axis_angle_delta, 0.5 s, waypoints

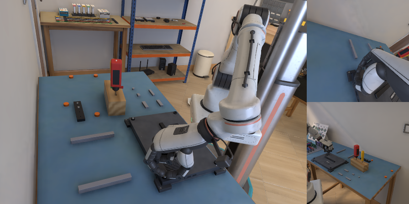R 309 577 832, 0 1 -100, 98 -22 0, 0, tips 24 54 155, 27 77 156, 9 64 89, -14 61 79, -31 59 72. Base. Camera 361 1015 1345, 3 -85 -52, -99 -11 13

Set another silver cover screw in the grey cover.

position: 0.0 0.0 -0.2; rotation: -0.09 0.32 -0.94 0.4; thumb: 0.1 0.8 -0.4; index: 0.1 -0.7 -0.4; middle: 0.0 -0.1 0.0; ring: -0.1 0.0 0.0; little: 0.1 -0.1 0.1
base: 0.0 0.0 0.0
